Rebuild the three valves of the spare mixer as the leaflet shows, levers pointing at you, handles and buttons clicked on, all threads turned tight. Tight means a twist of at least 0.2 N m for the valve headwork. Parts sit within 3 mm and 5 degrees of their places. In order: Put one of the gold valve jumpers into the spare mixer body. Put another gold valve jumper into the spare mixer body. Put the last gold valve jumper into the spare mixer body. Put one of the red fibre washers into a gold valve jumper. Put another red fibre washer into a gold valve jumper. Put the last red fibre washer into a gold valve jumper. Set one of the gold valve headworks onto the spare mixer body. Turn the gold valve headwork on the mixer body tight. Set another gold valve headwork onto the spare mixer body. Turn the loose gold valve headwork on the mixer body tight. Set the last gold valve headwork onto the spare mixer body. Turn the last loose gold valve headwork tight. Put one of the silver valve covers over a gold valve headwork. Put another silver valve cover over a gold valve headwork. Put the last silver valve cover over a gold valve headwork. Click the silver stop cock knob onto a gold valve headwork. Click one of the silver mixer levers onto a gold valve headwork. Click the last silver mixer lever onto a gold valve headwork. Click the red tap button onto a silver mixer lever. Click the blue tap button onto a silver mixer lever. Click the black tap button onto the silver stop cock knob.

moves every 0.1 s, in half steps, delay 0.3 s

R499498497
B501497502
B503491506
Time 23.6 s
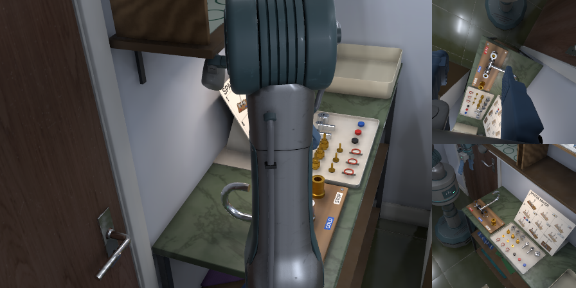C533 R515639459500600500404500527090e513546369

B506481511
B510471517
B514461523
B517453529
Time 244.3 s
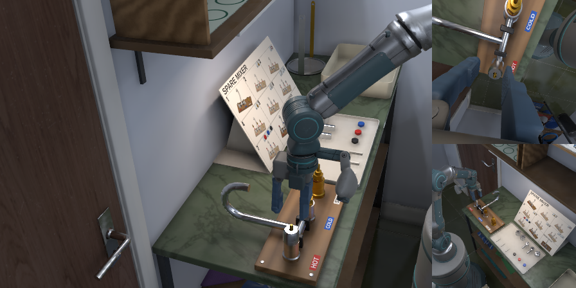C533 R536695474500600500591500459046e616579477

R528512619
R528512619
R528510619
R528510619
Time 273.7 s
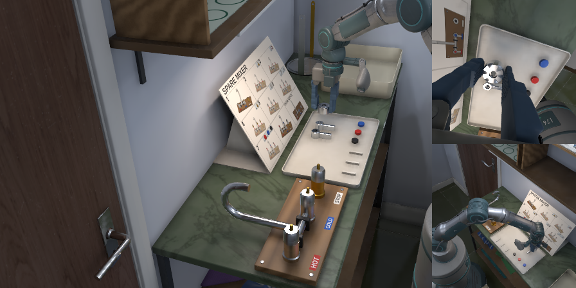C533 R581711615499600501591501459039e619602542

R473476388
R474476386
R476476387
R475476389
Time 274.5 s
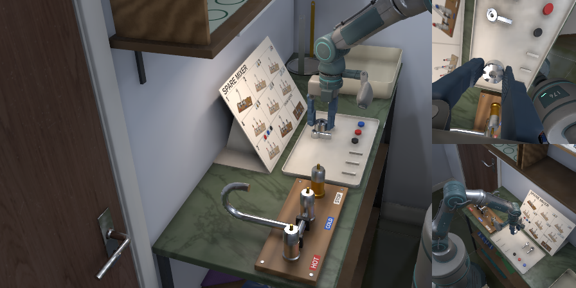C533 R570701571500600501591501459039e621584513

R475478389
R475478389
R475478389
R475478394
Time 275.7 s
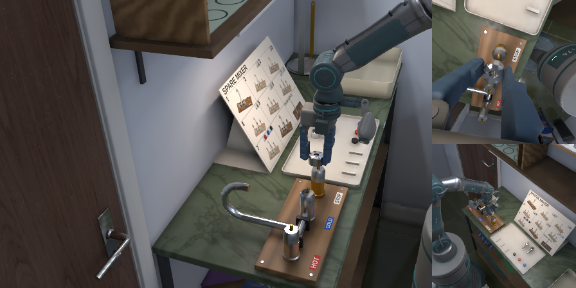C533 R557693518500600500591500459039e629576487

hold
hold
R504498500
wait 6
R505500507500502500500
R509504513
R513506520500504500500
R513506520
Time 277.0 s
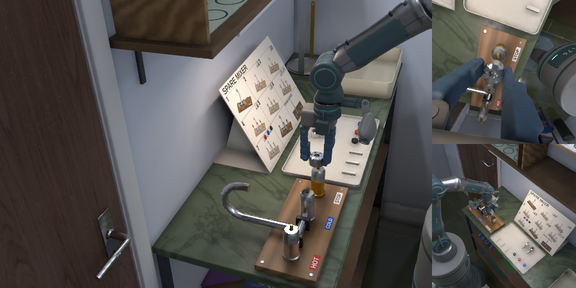C533 R557693518500600500591500459039e630576487

R510508516
R508510511
R504510504
R504510500
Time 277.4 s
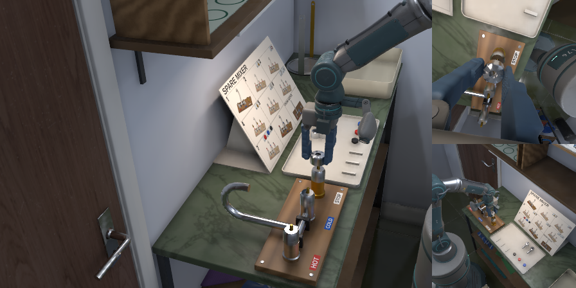C533 R559694522500600500590500457039e629576488

R503514499
R503516499
R503520499
R503520499
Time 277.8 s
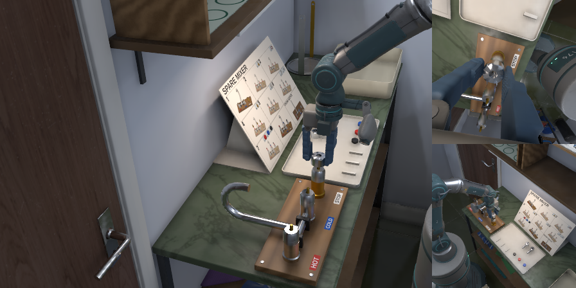C533 R560697523500600500590500457039e628576489

R503518499
R503516499
hold
hold
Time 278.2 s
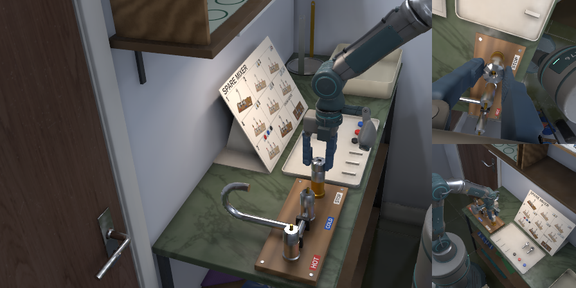C533 R560701523500600500590500457039e625577490

R503514499
hold
hold
R503506499
R503500499
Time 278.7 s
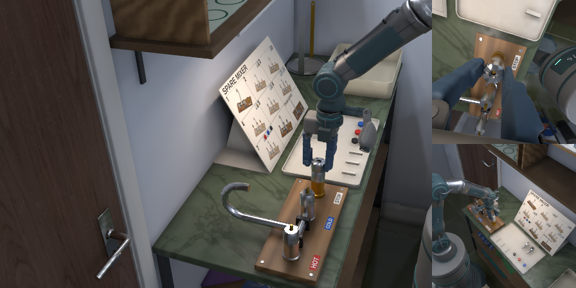C533 R560701523499600500590501457039e625577490

R503496499
R503494499
R503492499
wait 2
R503492499500502500510
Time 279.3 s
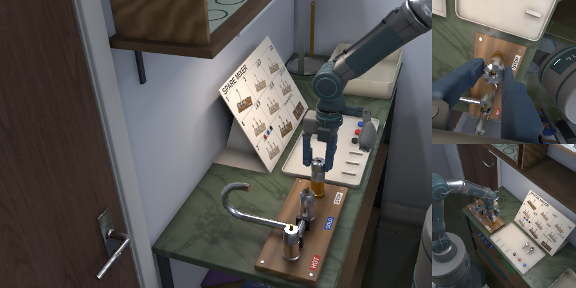C533 R560701523499600500590501457039e626577490

R503492499500502500508
hold
hold
hold
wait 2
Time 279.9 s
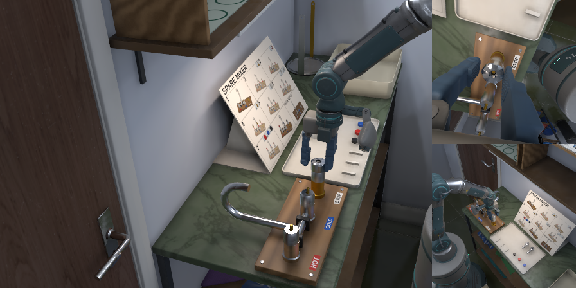C533 R560701523500600500590500457047e626577490

hold
R503490499
R504480500
R505462512500506500500
R508454529500514500500
R509470563500530500500
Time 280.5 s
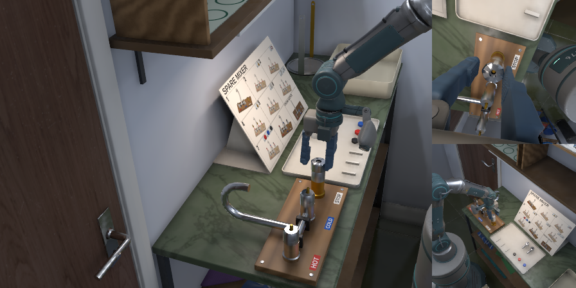C533 R560700523500600500590500456047e626577490

R513498591500546500500
R515522608500554500500
R516528611500554500500
R517530609502554501500
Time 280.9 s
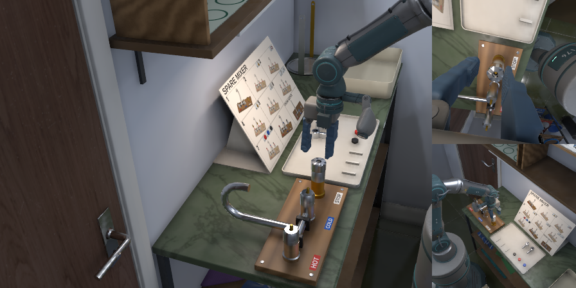C533 R561693529499600500585500448047e629576490

R514532610503556499500
R514534610503556499500
R514534610503554499500
R514534610502554501500
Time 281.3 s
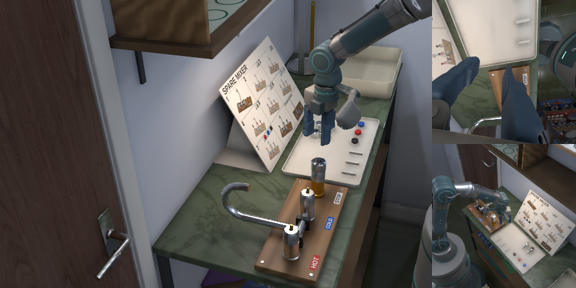C533 R563698551499600499560499420047e623580501

R514534610502554501500
R514534610503554499500
R515532608503554499500
R514532607504554500500
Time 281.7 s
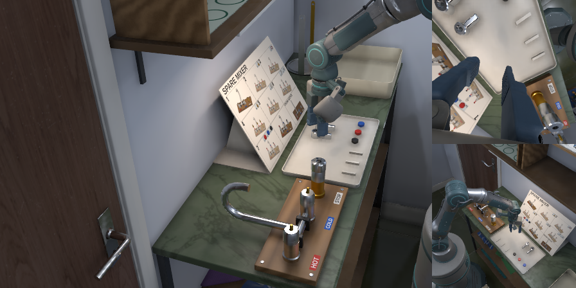C533 R566705573500600499526499403047e617586515

R513532605504554502500
R512528593502546501500
R512524575503538499500
R508516551503526499500
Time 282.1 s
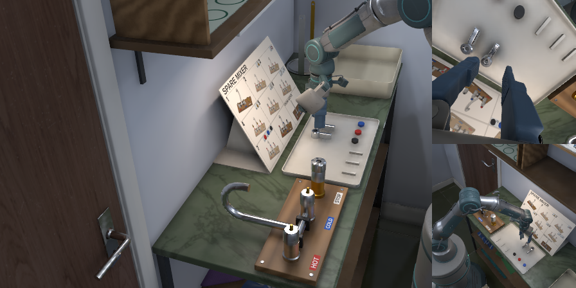C533 R568712595500600499489499401047e614595530

R503508530503516499500
R500502513502508501500
hold
hold
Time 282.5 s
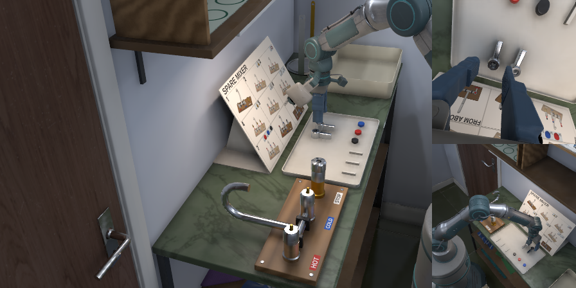C533 R570717611500600499462500407047e613604540

hold
hold
hold
hold
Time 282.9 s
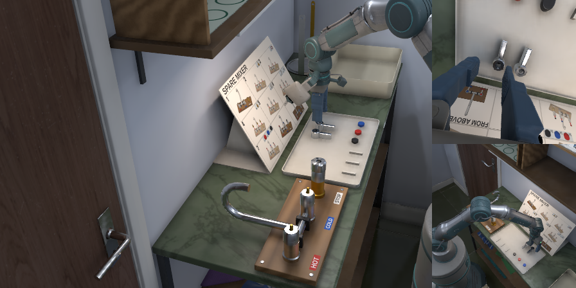C533 R570718612500600500459500409047e612605542

R500498496
hold
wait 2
R501496498500500500490
hold
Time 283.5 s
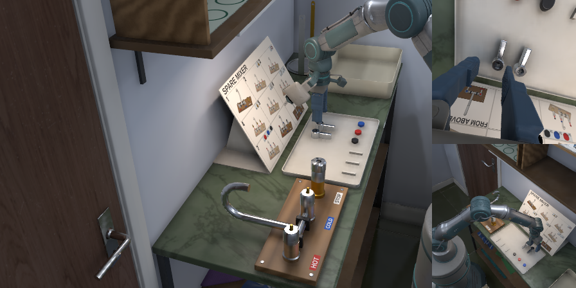C533 R570718612500600500459500409047e612605541

hold
hold
hold
hold
R504506496
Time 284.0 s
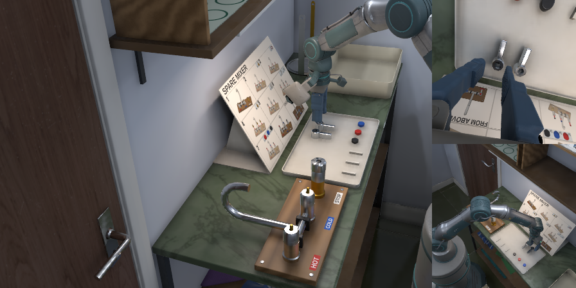C533 R570718612500600500459500409037e612605541

R508514493
R507518495
R504518497
R503522499
R501526498
R502524501
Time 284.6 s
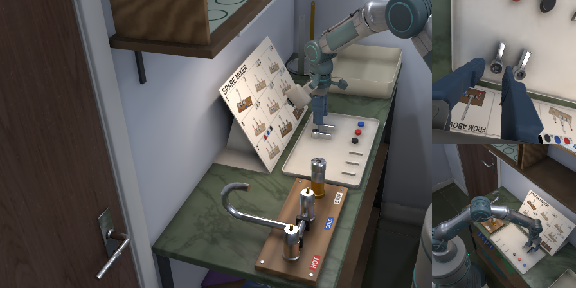C533 R571720612500600500459500409037e612606542

R502518501
R503510499
hold
hold
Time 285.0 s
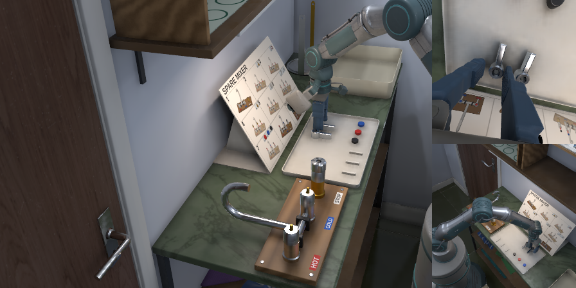C533 R571725612500600500459500409037e611608544

hold
R501496498500500500463
hold
hold
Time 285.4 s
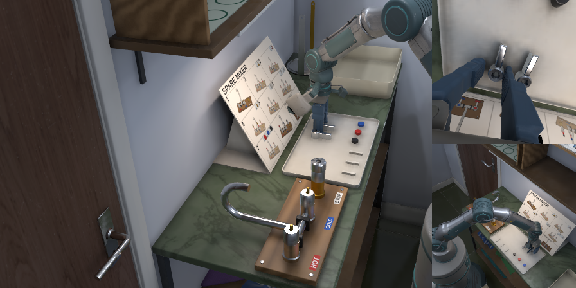C533 R571727612500600500459500409037e611609544

hold
hold
hold
R501488498
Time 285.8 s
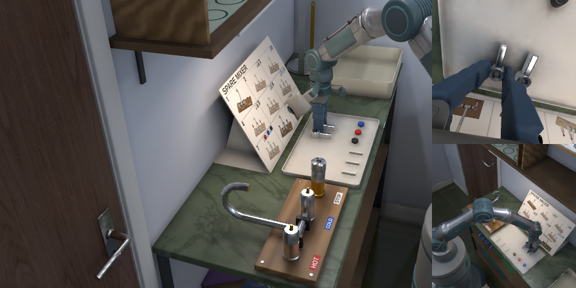C533 R571727612500600500459500409027e611609544

R501476498
R499452497
R498432495
R494410481
R490404462
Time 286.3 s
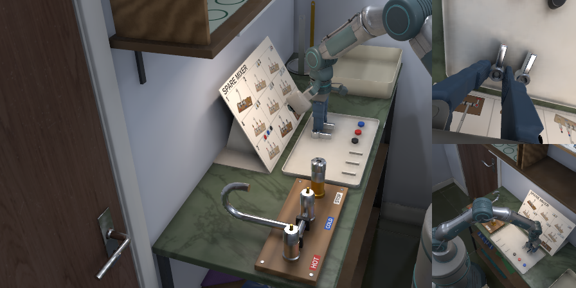C533 R571724612500600500459500409027e612608544

R479416434
R473436411
R469460397
R467474392
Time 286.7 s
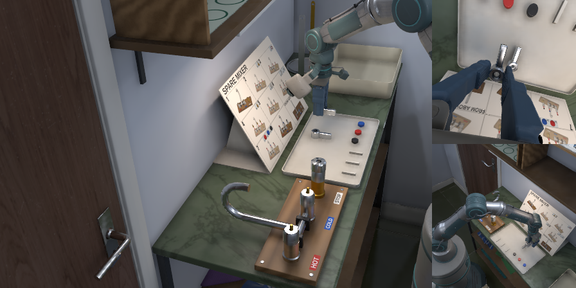C533 R570707607500600501459500409027e614600537

R466484389
R465484386
R465484386
R467482387
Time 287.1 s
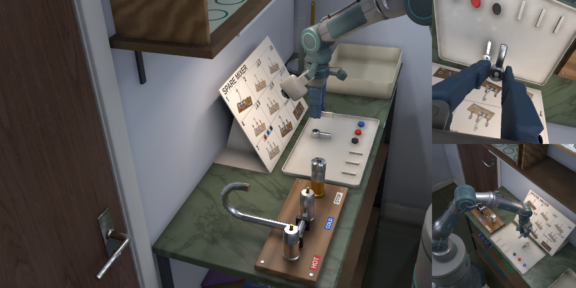C533 R563700587500600501459501409027e615591523

R466484389
R466484389
R466484389
R466482389
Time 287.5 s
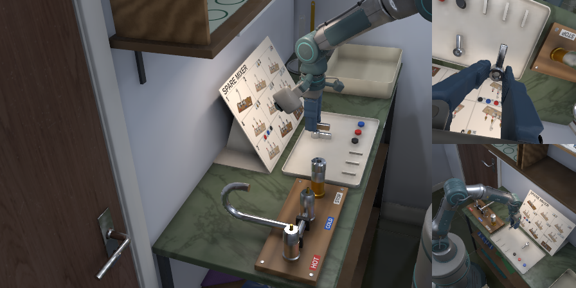C533 R556697565500600501459501409027e616585510

R467484387
R466484389
R466484389
R466482389
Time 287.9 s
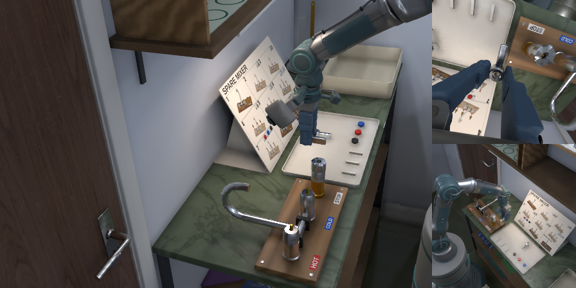C533 R549694543500600501459501409027e617581500

R467484387
R469484388
R468484390
R466484389
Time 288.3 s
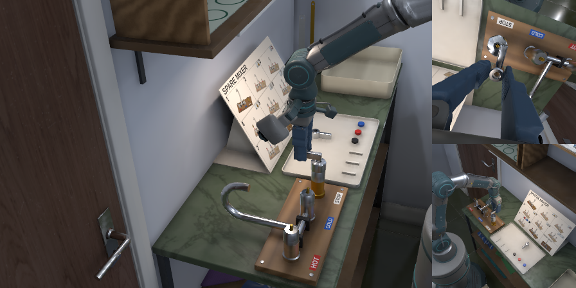C533 R542692520500600501459501409027e618579491

R466484389
R464484388
R466486389
R468494394
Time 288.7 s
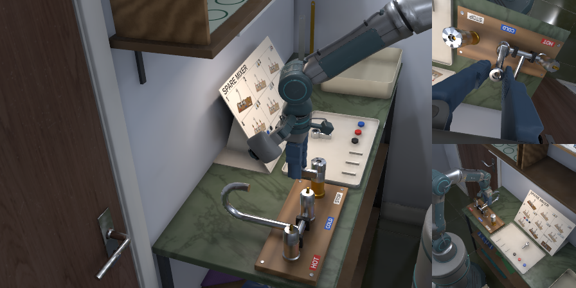C533 R535689498500600501459501409027e617579484

R473510411
R480526432
R490530462
R497524483
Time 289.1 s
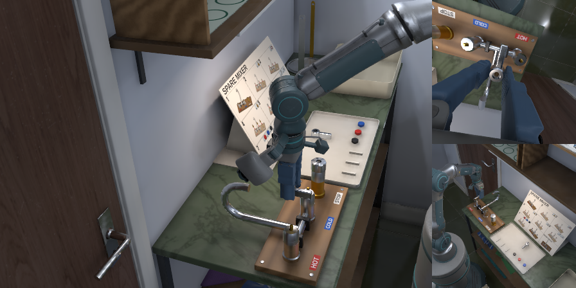C533 R529687477500600501459501409027e614580478

R502512496
hold
hold
hold
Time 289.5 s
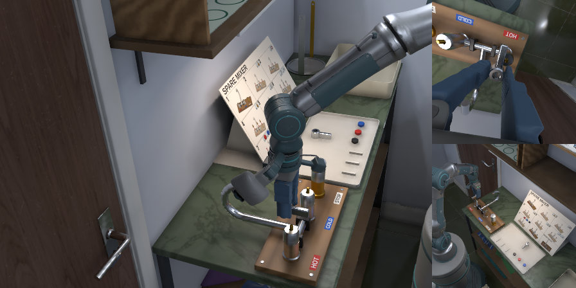C533 R526693470500600500459500409027e609582475

hold
hold
R504496502
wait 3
R503498499
hold
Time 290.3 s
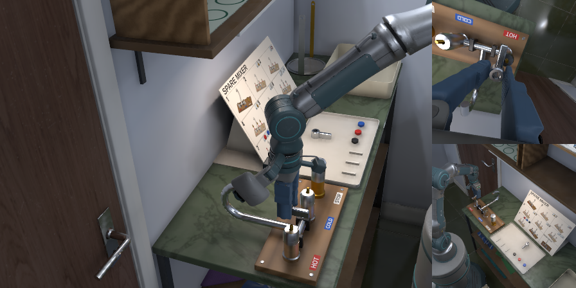C533 R526693470500600500459500409027e609582475

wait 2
R506500492
R508502484
R512504477
R512506477497502501500
R510508480
R506510487
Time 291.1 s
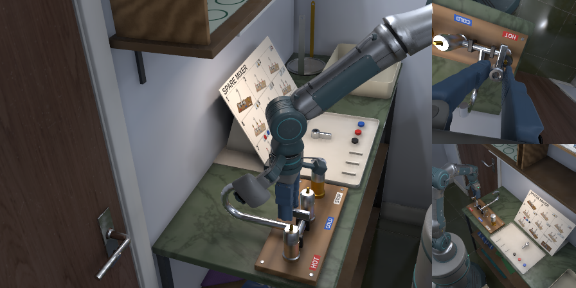C533 R527694469500600500459500409027e609582474

R505510494
R504512497
R503514499
R503516499
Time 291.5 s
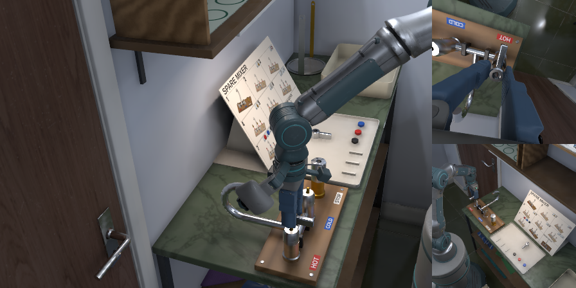C533 R528696465500600499458499409027e609582473

R503518499
R503518499
R503518499
R503518499
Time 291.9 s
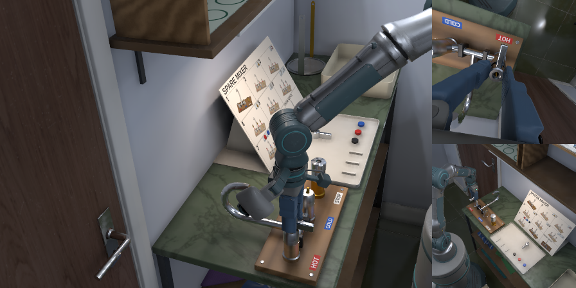C533 R528700465500600499458499409027e607583473

hold
R503516499
hold
hold
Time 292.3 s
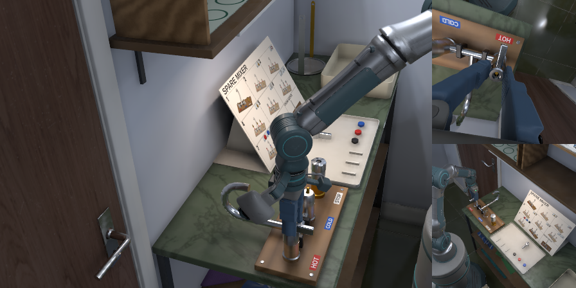C533 R528702465500600499458499409027e606583473

R503508499
R503500499
R503496499
R503494499
R503492499
hold
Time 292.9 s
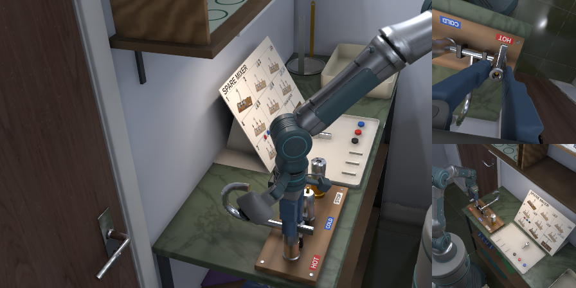C533 R528702465500600500458500409027e606583473

hold
R503492499499500502510
hold
hold
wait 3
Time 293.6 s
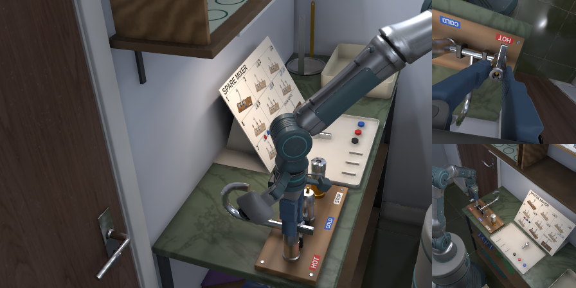C533 R528701465500600499458499409033e607583473

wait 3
R503490499
R502476496
R503452499
R504434509
R512428539
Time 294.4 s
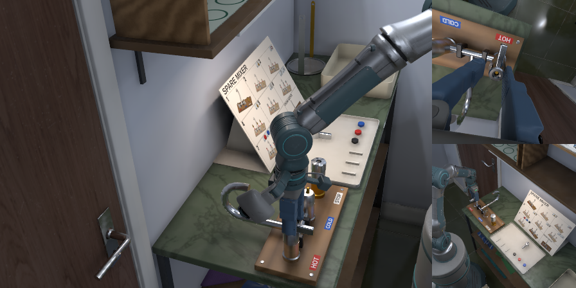C533 R528701465500600499458499409037e607583473

R521436571
R529464595
R531492607501500498500
R534512611
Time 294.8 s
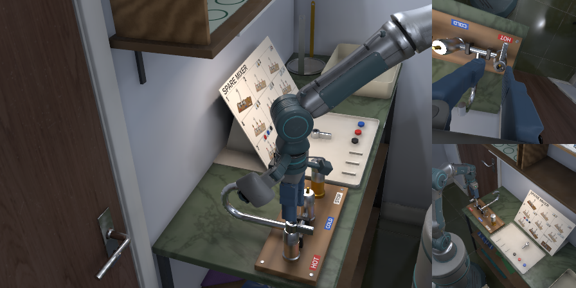C533 R529690467499600499458499409037e613580474

R533516613
R533518613
R533516613
R535518614
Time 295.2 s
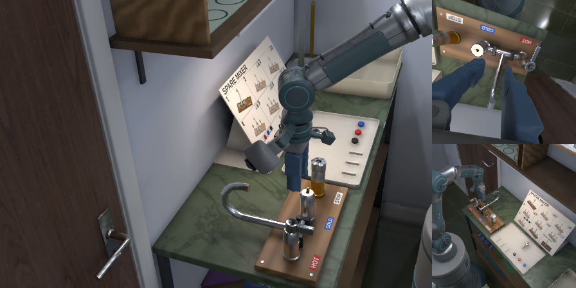C533 R534686488500600498458498409037e618578481

R535518614
R532518614
R533516613503498499500
R533516613
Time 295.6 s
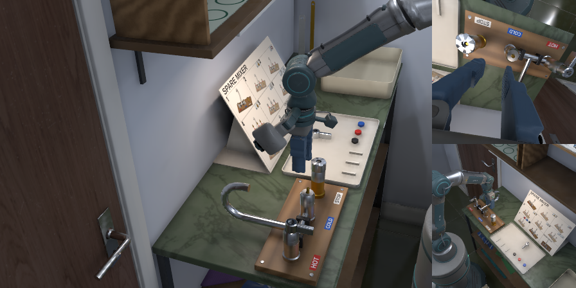C533 R541690510500600498458498409037e619578487

R533518613
R532520614
R532518614
R533518613504500500500
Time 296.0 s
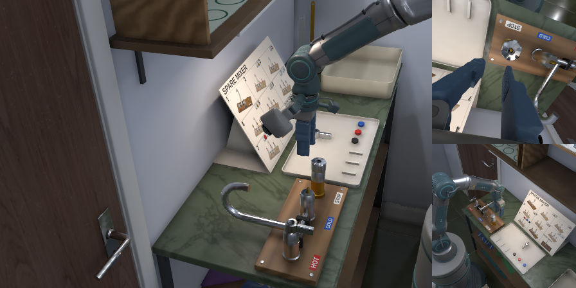C533 R547694533500600498459498409037e618580495

R533518613
R532518614
R532518614
R532518614
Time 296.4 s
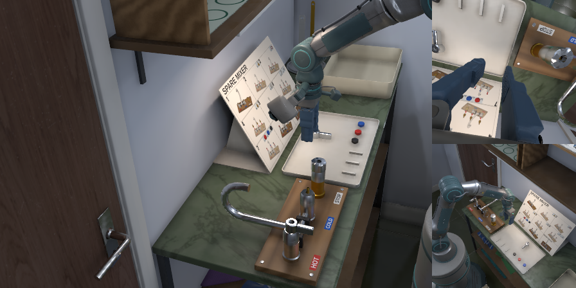C533 R553697555500600499459499409037e616583506

R531520612
R530530606
R528544597
R521558571
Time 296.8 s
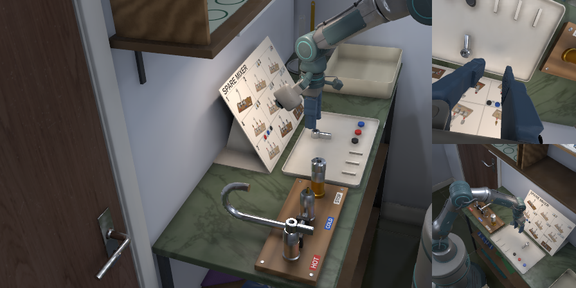C533 R559701578500600499459499409037e614589518

R513562545
R506550519
R502532505
R501514498
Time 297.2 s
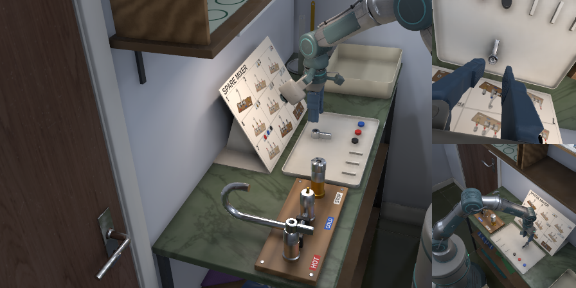C533 R565709597500600499459499409037e612597531

R499504497
hold
hold
hold
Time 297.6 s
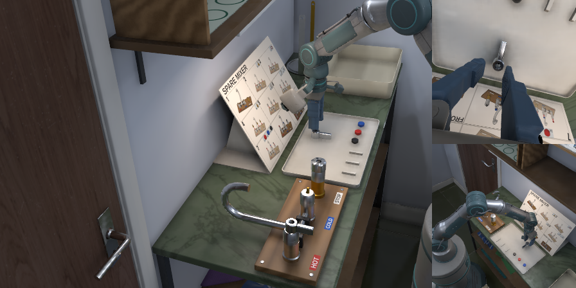C533 R565717600500600500459500409037e611601535

hold
hold
R499498497
hold
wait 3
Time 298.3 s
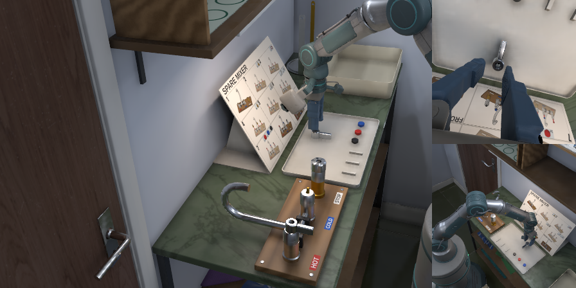C533 R565717600500600500459500409037e610601535

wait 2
R506506496
R509514496
R509520496
R504518497
R501522498
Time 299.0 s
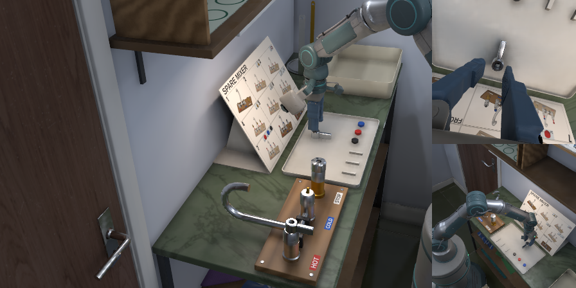C533 R565718600500600500459500409037e610601535

R501526498
R503526499
R502518501
R502508501
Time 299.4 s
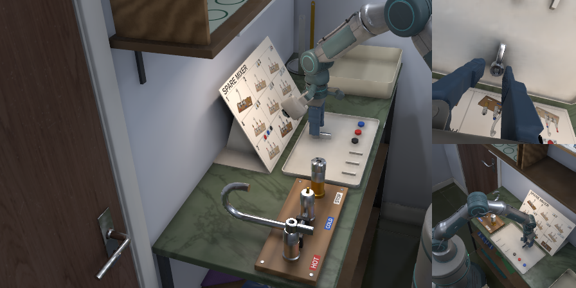C533 R566723599500600500459500409037e610602536

hold
hold
hold
R501498498500500500463
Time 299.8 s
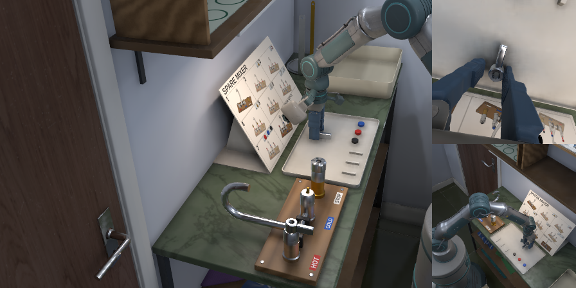C533 R566727600500600500459500409037e609604538

hold
hold
hold
hold
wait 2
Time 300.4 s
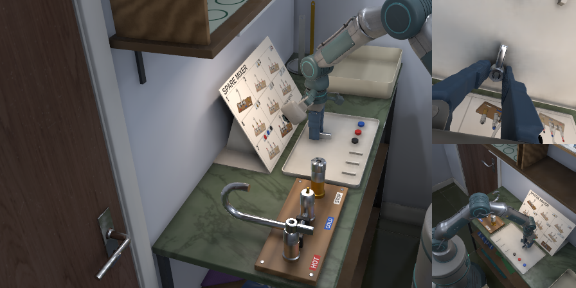C533 R566727600500600500459500409027e609604538

hold
R500488496
R499476488
R495464469
R489458445
R481452421
